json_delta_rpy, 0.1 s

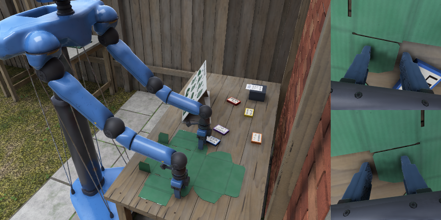R 650 -174 17, -1 7 -100, 0 100 7, 50. L 649 183 16, -1 -7 -100, 0 100 -7, 50. Base. Camera 954 -925 1057, -36 74 -57, 91 41 -4

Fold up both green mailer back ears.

{"right": {"position": {"x": 0.0, "y": 0.4, "z": -0.8}}}
